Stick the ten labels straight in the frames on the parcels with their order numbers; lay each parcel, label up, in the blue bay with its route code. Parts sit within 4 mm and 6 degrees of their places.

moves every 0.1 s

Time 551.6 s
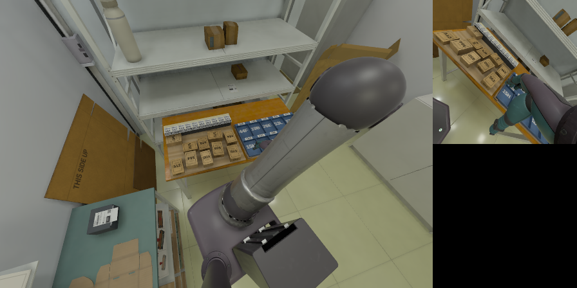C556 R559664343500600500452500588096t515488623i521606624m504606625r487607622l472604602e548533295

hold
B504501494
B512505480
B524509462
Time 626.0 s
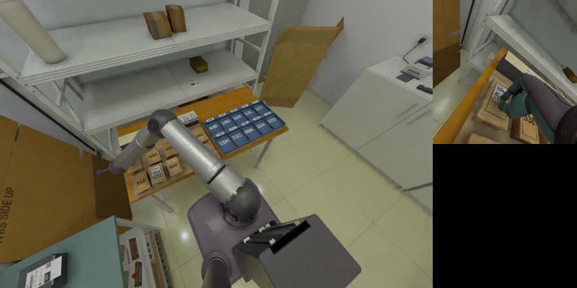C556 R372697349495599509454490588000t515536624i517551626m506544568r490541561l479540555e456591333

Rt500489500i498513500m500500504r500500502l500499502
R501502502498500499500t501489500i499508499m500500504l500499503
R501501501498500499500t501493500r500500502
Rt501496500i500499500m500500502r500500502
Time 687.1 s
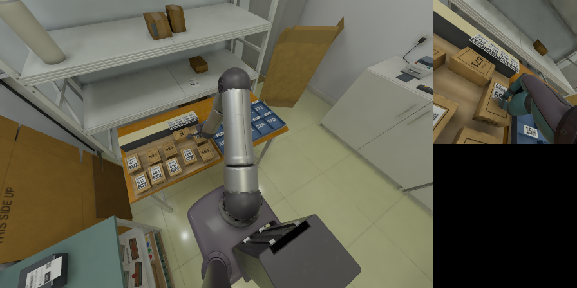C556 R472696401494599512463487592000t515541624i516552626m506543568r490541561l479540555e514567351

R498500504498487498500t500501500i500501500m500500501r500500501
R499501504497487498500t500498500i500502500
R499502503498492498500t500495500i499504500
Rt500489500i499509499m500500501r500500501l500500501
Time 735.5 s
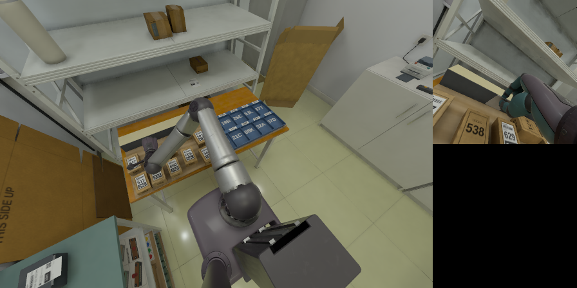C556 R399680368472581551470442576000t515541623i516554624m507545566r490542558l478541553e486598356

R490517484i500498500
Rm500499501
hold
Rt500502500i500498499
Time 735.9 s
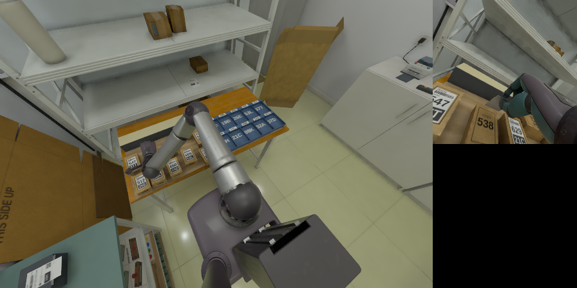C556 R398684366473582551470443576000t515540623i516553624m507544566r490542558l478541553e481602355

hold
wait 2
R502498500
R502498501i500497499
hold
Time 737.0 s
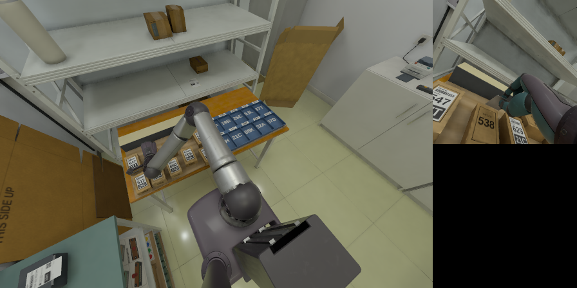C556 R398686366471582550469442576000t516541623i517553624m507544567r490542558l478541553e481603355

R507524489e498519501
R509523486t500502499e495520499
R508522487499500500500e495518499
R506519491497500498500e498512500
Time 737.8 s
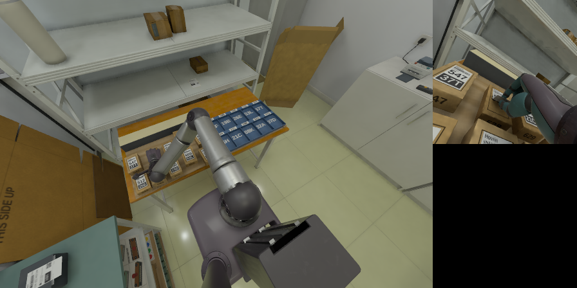C556 R400699361475589539464454581000t516541623i517553624m507544567r490542558l478541553e482610356

R499501504479500489500
R498500505479500489500
R498499505480500490500
R498498503485500493500
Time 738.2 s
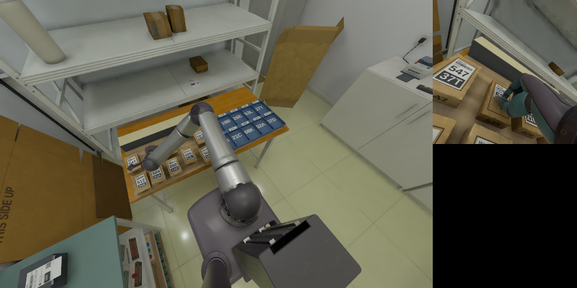C556 R400700362487598517460479589000t515541623i517553624m507544567r490542558l478541553e486604358

hold
Rt501502500
R501499500
hold
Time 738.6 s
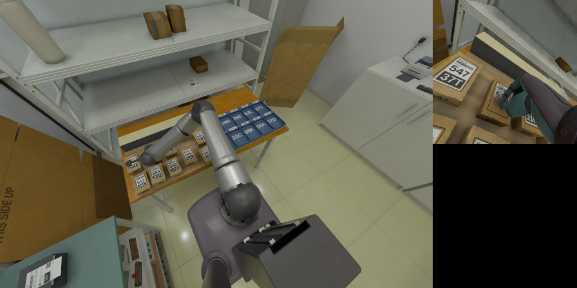C556 R400700362490599510459487590000t515541623i517553624m507544567r490542558l478541553e487602358

hold
R501497502500495497500t500501500i500499500e503499501
R501496503500492495500t499500500i500499500
R501496504500492495500t500498500i500502500
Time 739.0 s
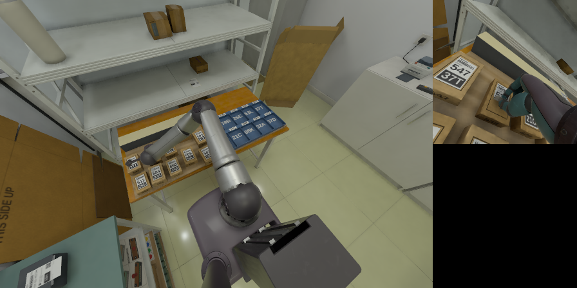C556 R400699362493599509455489589000t515540624i516553625m507544567r490542558l478541553e488602358

R501498503500495497500t500496500i500504500
R500500502499498498500
hold
R500500501498500499500
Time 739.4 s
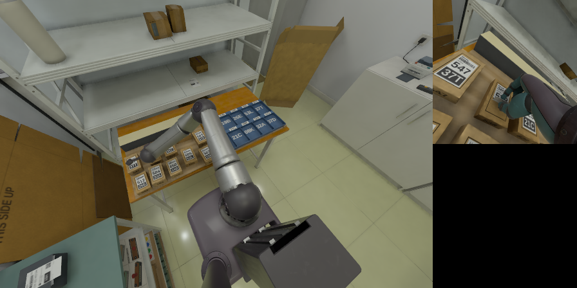C556 R400699363496600508451491587000t515536624i517557624m507544567r490542558l478541553e488601358

R500500500498500499500
hold
R501499500
hold
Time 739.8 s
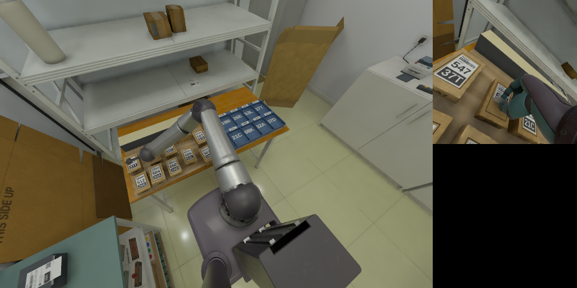C556 R399700363497600506451493587000t515536624i517557624m507544567r490542558l478541553e488601358

Rt501499500
Rt501499499
hold
Rt499491500i504506501
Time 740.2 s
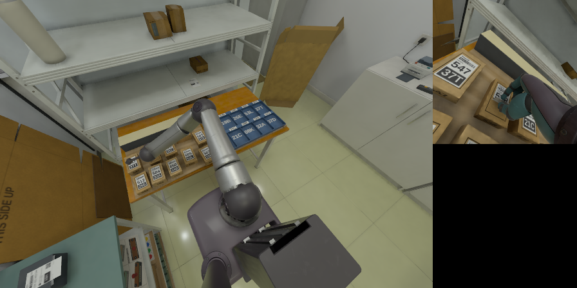C556 R399700363497600506451493587001t516535623i517557624m507544567r490542558l478541553e488601358

Rt498486500
Rt498484500
Rt498488500
Rt500497500
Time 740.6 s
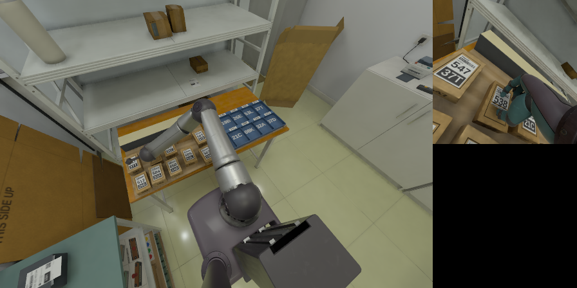C556 R399699363496600506451493587019t513519623i520563625m507544567r490542558l478541553e488601358

Rt501509501
Rt503518500
Rt503518500
Rt504520498
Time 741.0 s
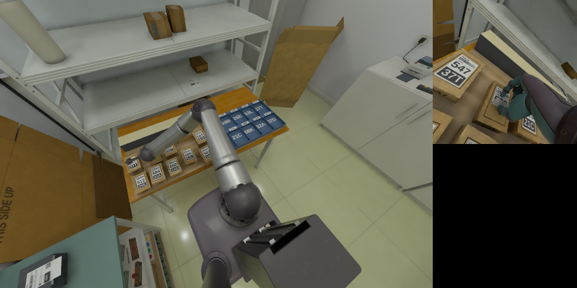C556 R399699363497600506451493587009t515529624i521563625m507544567r490542558l478541553e488601358

Rt503515498
Rt501506498
Rt498491500
Rt497485499
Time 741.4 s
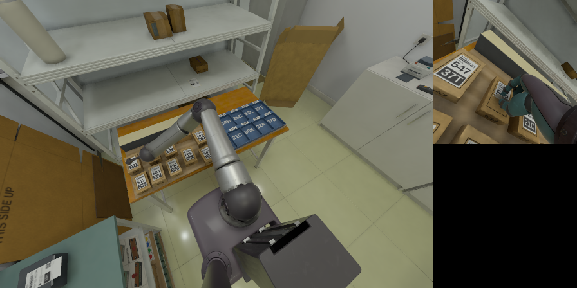C556 R399700363497600506451493587000t517541623i521563625m507544567r490542558l478541553e488601358

Rt498485498
Rt498484498
R501499500t498485499
R501500503495499497500t498487502
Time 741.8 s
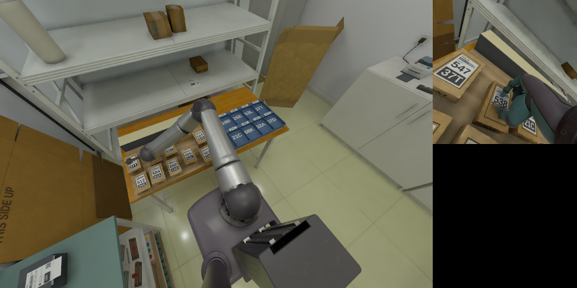C556 R399700363497600506451493587017t514521621i521563625m507544567r490542558l478541553e488601358

R500501506489496494500t499499504
R499502507486496492500
R499505506486497492500
R500506503490499494500t499502501
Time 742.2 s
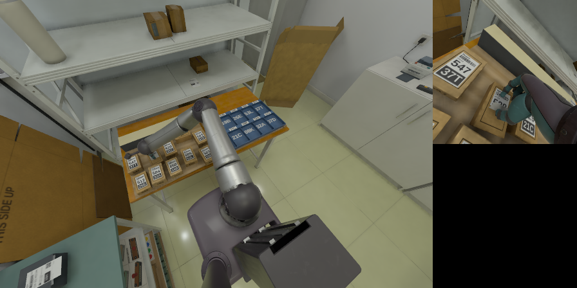C556 R399700365504600493448508585018t515520625i520562625m507544567r490542558l478541553e489601358

R501504500494499497500i501501500
R502504498i502504501
Ri502505502
Ri501507502
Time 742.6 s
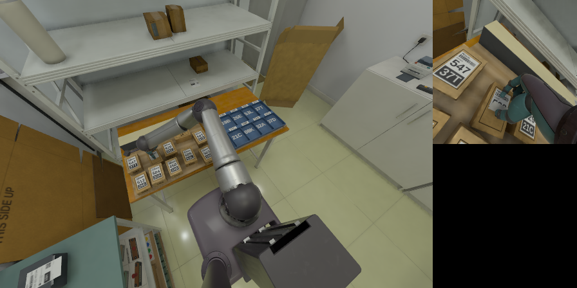C556 R399700365506599489448513584019t515519626i521562625m507544567r490542558l478541553e489601358

Ri501509503
Rt496483499i501508502
Rt495473497i502509502
Rt495474497i501510501
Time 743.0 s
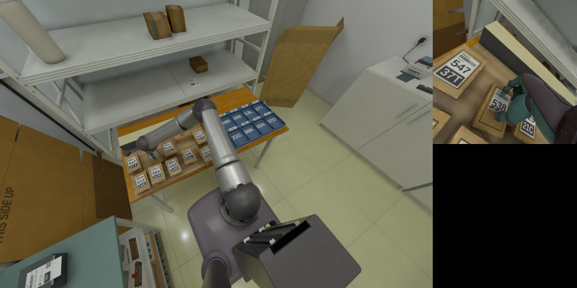C556 R399700365506599489448513584030t514508626i522562625m507544567r490542558l478541553e489601358

Rt496480495i501510500
Rt496485496
Rt497493498i501513502
Rt500504501i501510503
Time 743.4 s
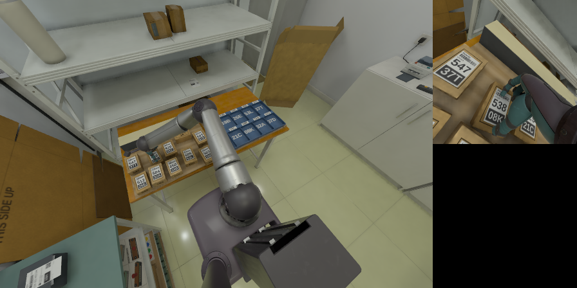C556 R399700365506599489448513584051t509488622i522564623m507544567r490542558l478541553e489601358

Rt501508502i500505503
Rt501507502i500500502
Rt500505501i499499502
hold
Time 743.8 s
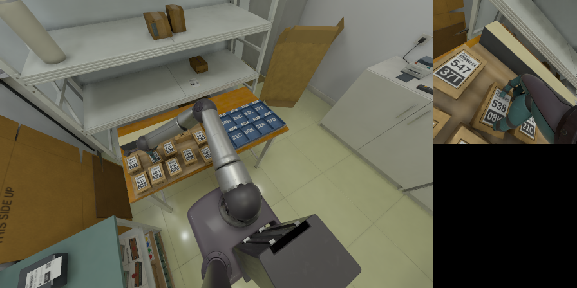C556 R399700365506599489448513584041t510497624i521562625m507544567r490542558l478541553e489601358

Rt500502500i500502502
Ri501504501
Ri502506500
R503505497t505503501i501508500m499500506r500499505l501499504
R508500490501498500500t505512500i494511500m499500508r500499508l501498507
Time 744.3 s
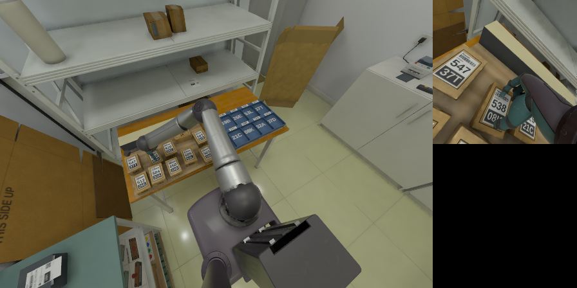C556 R399700365506599489448513584039t511499624i522562624m507544568r490541559l478540554e489601358

R515493480504495502500t504512500i493510501
R514492484507494504500t501511500l500500503e511488502
R505496497510496506500t500513500e507497502
R498503506509498506500t500508500i500493499m500500499r500500499
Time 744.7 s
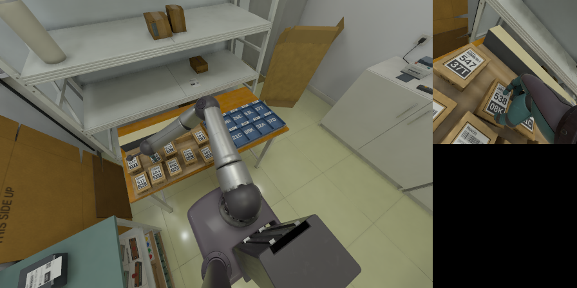C556 R402699362503600496443505582029t515514624i515572625m506544574r490541566l479539560e492598359

R496510507t500502500i500501500m500499500r500499500
R498510503t501506499i501495499
Rt501521495i502483495m500500498r500500498l500500498
R501498500t503531492i503474491m500500497r500500497l501500497
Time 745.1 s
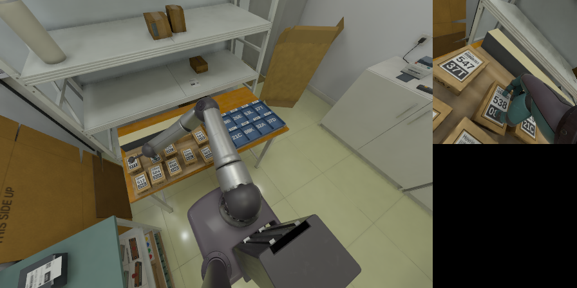C556 R400701363500600500443500582019t514519624i516564624m506543574r490540566l478539559e491600359

R501489501t501502501i499508502m500500499r500500499l501500499
R500484500m500500502r500500502l500500502
Rr500500502l500500502
hold
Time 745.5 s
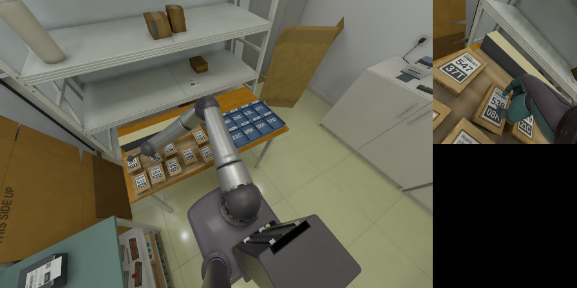C556 R400697364500600501443499582019t515523625i515571626m506543574r490540566l479539559e492598359

hold
R501498500
hold
hold
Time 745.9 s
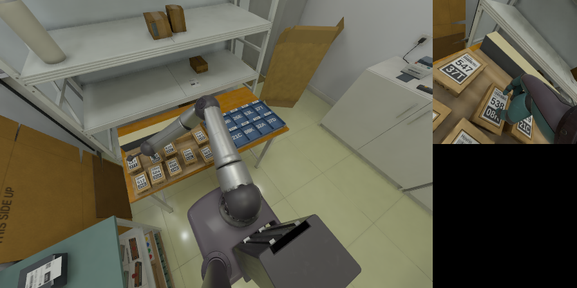C556 R400697364500600501443499582021t515521625i515572626m506543574r490540566l479539559e492597358

R502486499t500499500i500501500
R501473499t500487500i500513500e507484499
R501462500t500475500i500525500e510478498
R502461500t500475500i500523500
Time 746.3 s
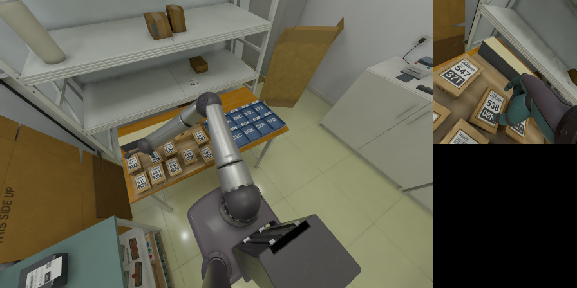C556 R400689364499600501443499582048t515504625i515591626m506543574r490540566l479539559e493593358

R502472500i500515499
R501484500
hold
hold
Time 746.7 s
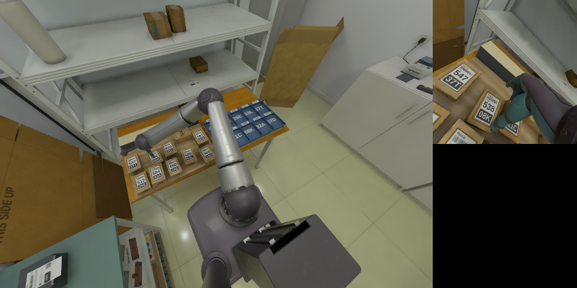C556 R400683364500600501443499582063t515494625i515600625m506543574r490540566l479539559e495589357

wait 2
R501500500501500501500
R499500501502500502500
R496500504504500503500e494497497
R492500506507499506500e489493494
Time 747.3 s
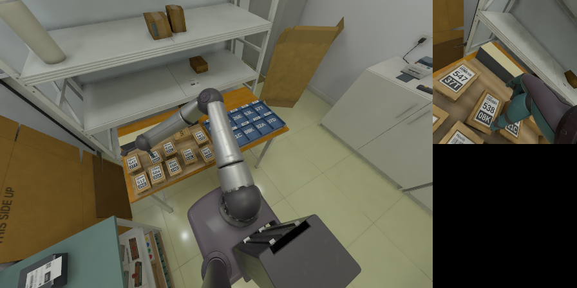C556 R400683364498600502443498582063t515494625i515600625m506543574r490540566l479539559e495589357

R489499508509498508500e485489491
R487498508511497510500e484488490
R484497507511495512500e481485487
R482496504510492513500e479483484
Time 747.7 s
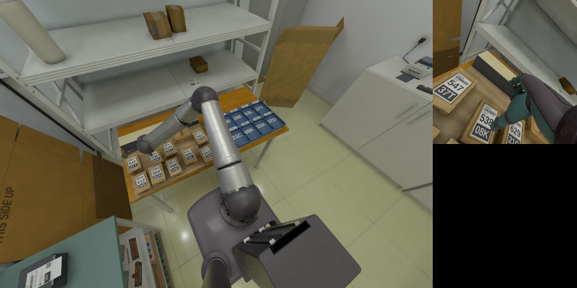C556 R396683367489599512442484580063t515494625i515600625m506543574r490540566l479539559e490585354

R481496500509489513500e476481481
R483496496507486512500e476480479
R487497492505484510500e476478477
R492499489502482507500e477478475
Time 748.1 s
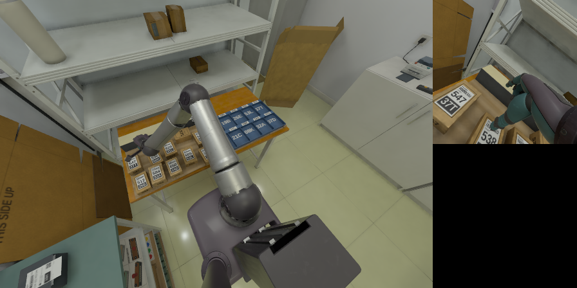C556 R388682367471594519434466567063t515494625i515600625m506543574r490540566l479539559e482578347

R498501487500482503500e478478473
R506504488498483498500e480478472
R514505490497485494500e481478471
R521505495496487491500e483479471
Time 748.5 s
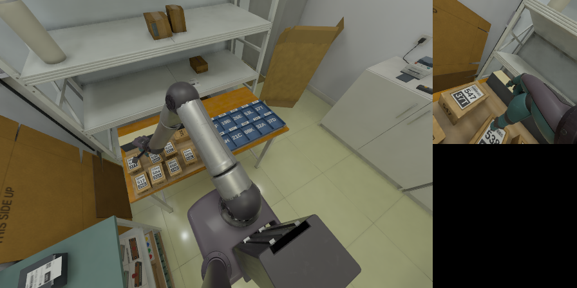C556 R388683363468594512422467553063t515494625i515600625m506543574r490540566l479539559e475570338

R526504501497491488500e485480471
R530502507498494486500e488481472
R532499512499498485500e490483474
R533497515500500486500e492485476
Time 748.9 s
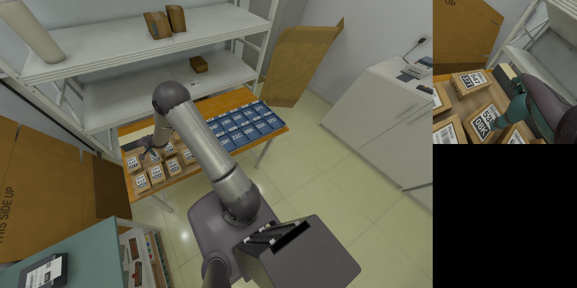C556 R398685364481598507414480546063t515494625i515600625m506543574r490540566l479539559e470563328

R531495516501502487500e493487479
R528493516502503489500e495489482
R523493514502503491500e496491486
R517494511502503493500e497494490
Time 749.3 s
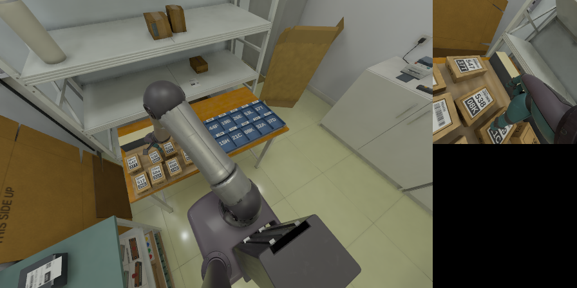C556 R406684369494599509413490548063t515494625i515600625m506543574r490540566l479539559e469559322

R511496507e498497494
Re499499496
hold
hold
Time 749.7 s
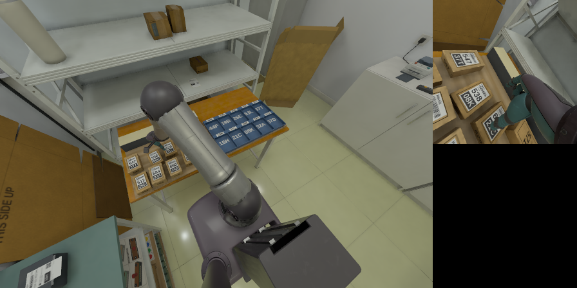C556 R410682372499599510413494550063t515494625i515600625m506543574r490540566l479539559e468558320

hold
hold
R502499501
R503500504500501500500
R506501508499504500500e497503501
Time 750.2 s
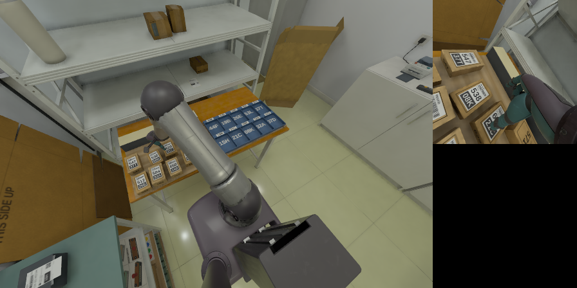C556 R410682373499599510414494550063t515494625i515600625m506543574r490540566l479539559e468558320

R510503514498507501500e494505500
R514504520498509501500e491507499
R519505527497511501500e490510500
R522505532497514501500e488512500
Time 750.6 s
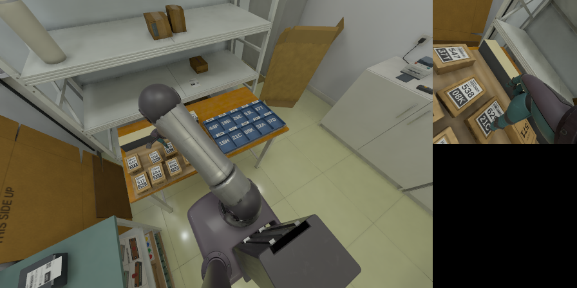C556 R415684380499600507420495559063t515494625i515600625m506543574r490540566l479539559e466560320

R526505535497516501500e487513500
R528504536497517501500e486514499
R530502537497517501500e486516499
R531500537497517501500e486516498
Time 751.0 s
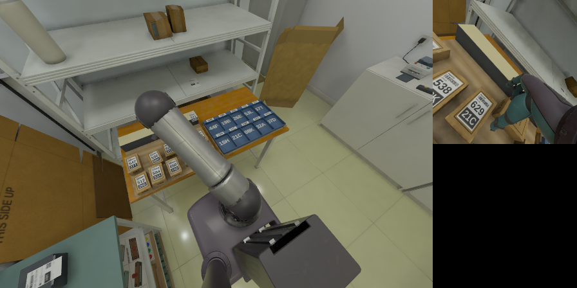C556 R424686392499600503433497574063t515494625i515600625m506543574r490540566l479539559e462565320

R531498535497517501500e486516498
R530496533497517500500e487515498
R528495530498516499500e488514498
R524494525499514499500e489513498
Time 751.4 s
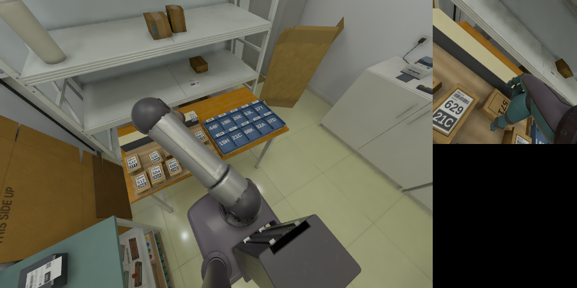C556 R433685403499600500448500585063t515494625i515600625m506543574r490540566l479539559e458570320

R521494521500512499500e491511498
R517494516500510500500e493509498
R512496511500507500500e495507499
R507497506
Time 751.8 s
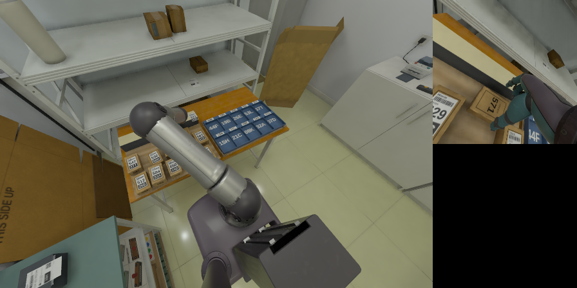C556 R438684408500600500457500590063t515494625i515600625m506543574r490540566l479539559e455572319

hold
hold
hold
R502514500
R502529500
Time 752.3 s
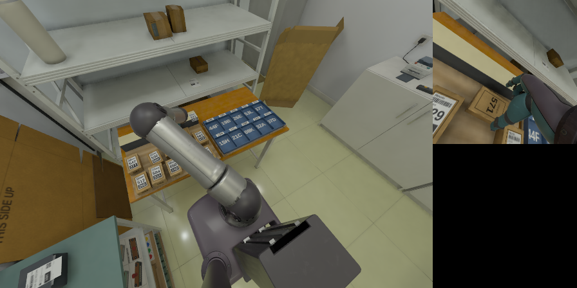C556 R438685409500600500458500591063t515494625i515600625m506543574r490540566l479539559e455573319

R502540500
R501540500
R502533500e490529507
R502524500e492523504
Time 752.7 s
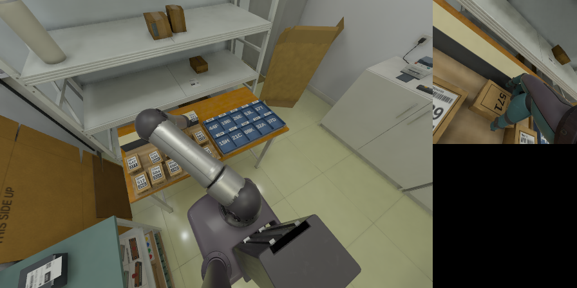C556 R439697409500600500458500591063t515494625i515600625m506543574r490540566l479539559e453582323

R502514500e494515501
hold
hold
hold
R501499499
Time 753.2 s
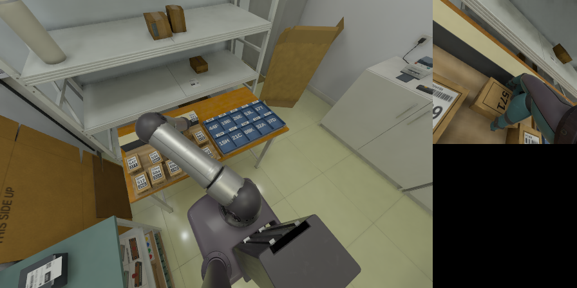C556 R439701409500600500458500591063t515494625i515600625m506543574r490540566l479539559e451586323

hold
Rt500503500i500495500
hold
Rt500503500i500495500
Rt500503500i500496500
Ri500495500
Rt500503500
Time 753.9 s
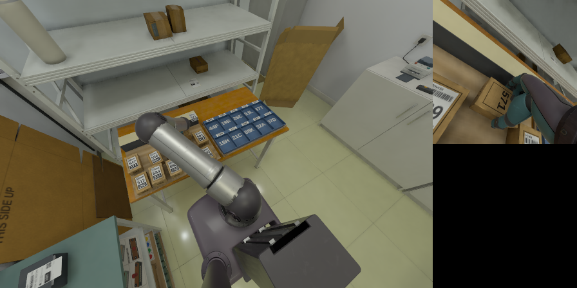C556 R439701409500600500458500591054t515498625i515592626m506543574r490540566l479539559e451586323

Ri500501500
Rt500502499
Rt500502500i500501500
Rt500499500
Rt500505501i500494501m500500499
Rt500512501i500487501m500500497r500500497l500500497
